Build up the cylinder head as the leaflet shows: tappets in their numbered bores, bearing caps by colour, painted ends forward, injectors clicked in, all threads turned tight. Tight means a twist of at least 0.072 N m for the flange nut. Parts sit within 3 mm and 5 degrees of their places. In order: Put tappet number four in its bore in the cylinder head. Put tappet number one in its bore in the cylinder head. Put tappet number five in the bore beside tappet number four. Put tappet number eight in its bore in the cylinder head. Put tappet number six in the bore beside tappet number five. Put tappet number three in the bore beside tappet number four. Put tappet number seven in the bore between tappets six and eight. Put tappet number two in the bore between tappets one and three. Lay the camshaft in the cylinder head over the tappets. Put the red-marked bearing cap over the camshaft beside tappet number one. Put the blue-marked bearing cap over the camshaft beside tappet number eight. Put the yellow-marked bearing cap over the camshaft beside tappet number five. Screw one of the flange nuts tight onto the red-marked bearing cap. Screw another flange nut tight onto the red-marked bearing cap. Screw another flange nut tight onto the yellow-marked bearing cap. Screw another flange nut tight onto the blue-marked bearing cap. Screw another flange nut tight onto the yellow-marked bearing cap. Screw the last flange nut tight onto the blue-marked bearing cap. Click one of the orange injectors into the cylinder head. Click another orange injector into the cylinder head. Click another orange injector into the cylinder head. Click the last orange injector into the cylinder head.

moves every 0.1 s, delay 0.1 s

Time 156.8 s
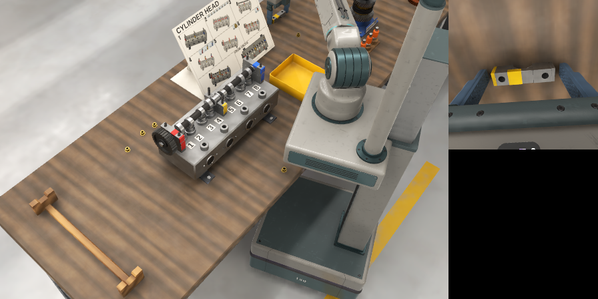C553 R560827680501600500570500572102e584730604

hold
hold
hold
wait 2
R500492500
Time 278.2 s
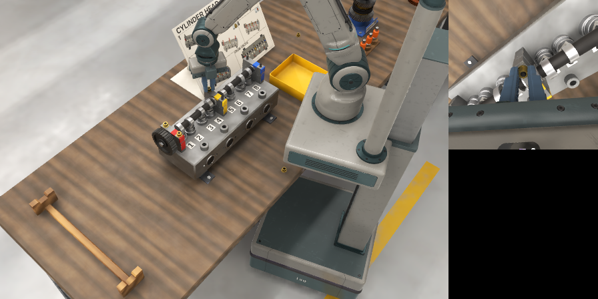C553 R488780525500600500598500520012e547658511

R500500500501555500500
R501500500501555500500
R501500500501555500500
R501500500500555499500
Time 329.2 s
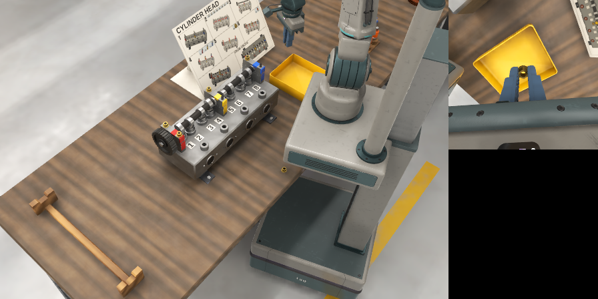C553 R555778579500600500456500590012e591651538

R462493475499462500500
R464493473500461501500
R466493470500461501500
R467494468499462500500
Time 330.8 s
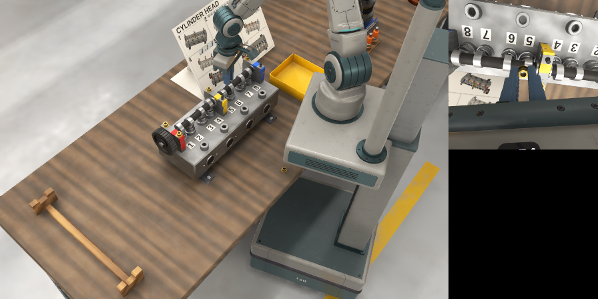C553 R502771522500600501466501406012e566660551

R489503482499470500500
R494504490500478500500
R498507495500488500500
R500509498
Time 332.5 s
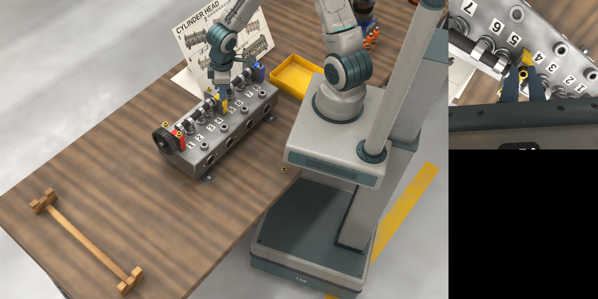C553 R499778516500600500500500400012e557666556

R500505500
R500505500
R500505500
R500500500
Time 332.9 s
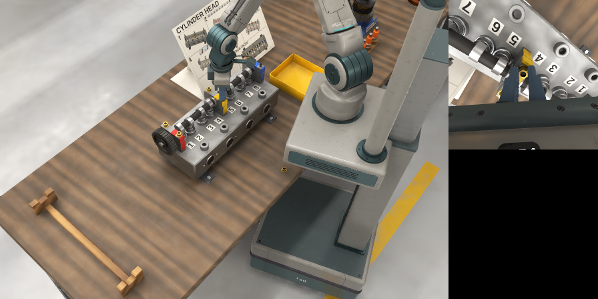C553 R499779516500600500500500400012e556667556

hold
hold
hold
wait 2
R500500500500513500500
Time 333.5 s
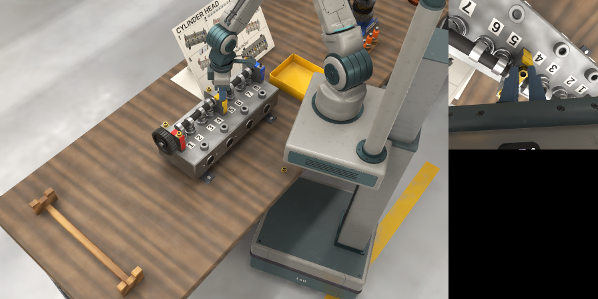C553 R499779516500600500500500400012e556667556

R500500500500527500500
R501500499500541500500
R501500499500551500500
R501500499500556500500
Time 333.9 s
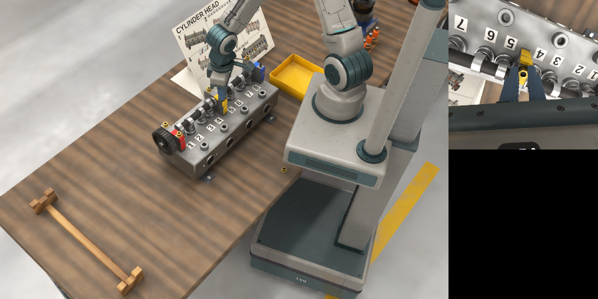C553 R499779516500600500466500406012e556664551

R501500499501557500500
R501500499501557500500
R500500499501557500500
R500500499500557500500
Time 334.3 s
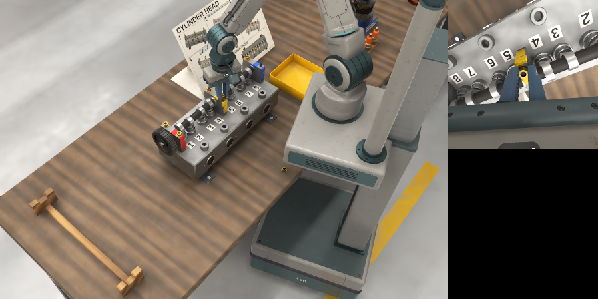C553 R499779516500600500408500461012e557658540

R500500499500557500500
R500501500500557500500
R500501500500557500500
R501501500501557500500
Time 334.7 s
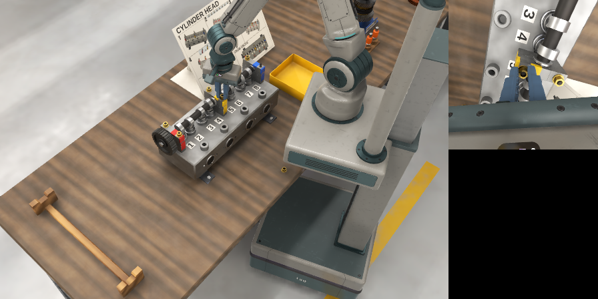C553 R499779516500600500414500551012e557656529

R501500500501557500500
R501500500500557500500
R501501500500557500500
R501501500500557500500
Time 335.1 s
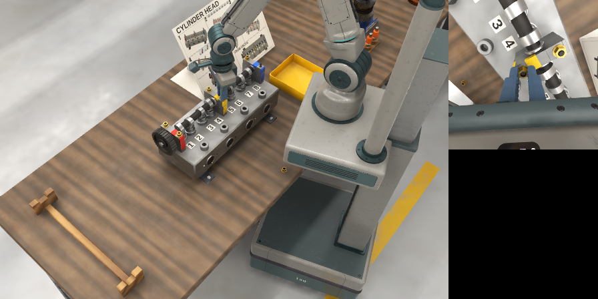C553 R499779516500600500480500598012e557654523

R501501500500557500500
R501501500501557500500
R501500500501557500500
R501500500500557500500e499500493
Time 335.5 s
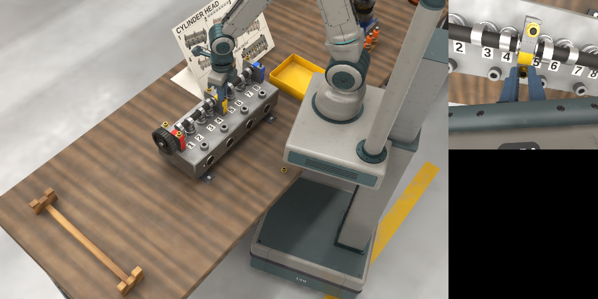C553 R499779516500600500559500581012e557654518

R501501500500557500500
R501501500500557500500
R502501500500557500500
R502501500500557500500
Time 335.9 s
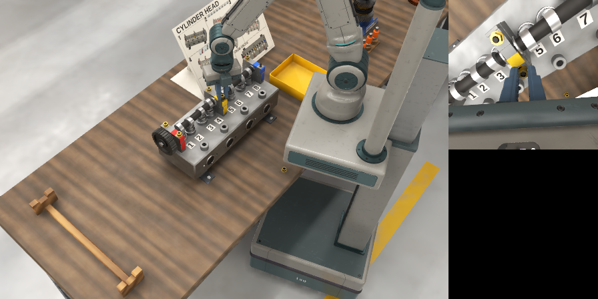C553 R499779516500600500598500521012e556654516

R502500499501557499500
R502501499501557499500
R502501499500557500500
R502501499500557500500
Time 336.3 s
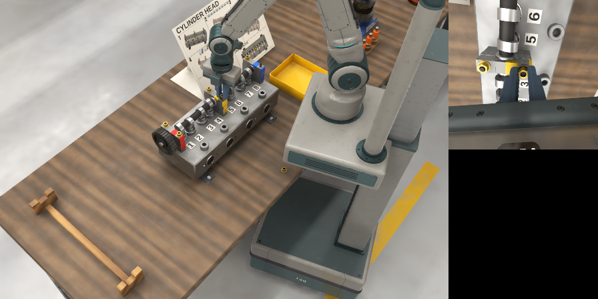C553 R499779516500600500575500434012e556653511

R502501499500556500500
R502501499500547499500
R502501499500535499510
R502500499500520499500
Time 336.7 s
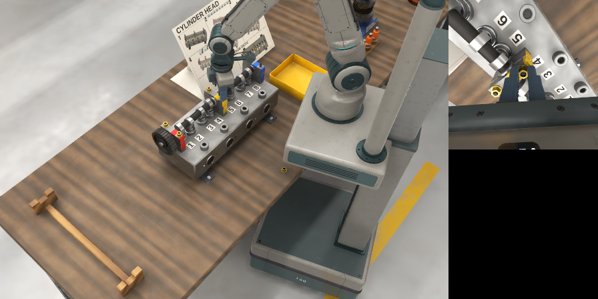C553 R499779516500600500511500401012e556654507

hold
hold
R499500501500497500500
R500500501500487500500
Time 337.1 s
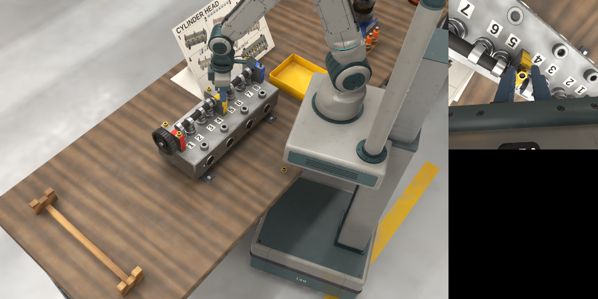C553 R499779515500600500500500400022e556654507

R500500500500474500500
R500500500500459500500
R500500501500449500500
R500500501499444500500
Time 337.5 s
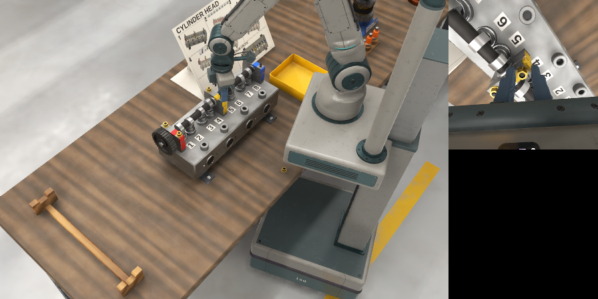C553 R499779515500600500534500406022e556654508

R500500500499443500500
R499500500499443500500
R500500500500443500500
R500500500500443500500
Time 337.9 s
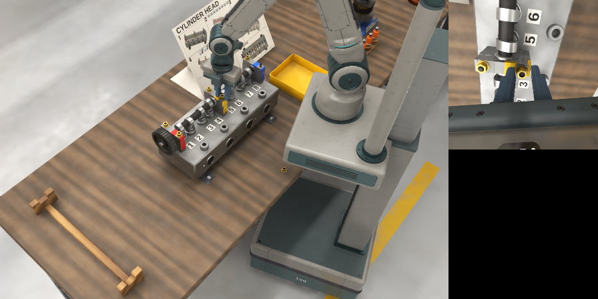C553 R499779516500600500592500461022e556654512

R500500500499443500500
R499500500499443500500
R499500500499443500500
R500500500500442500500
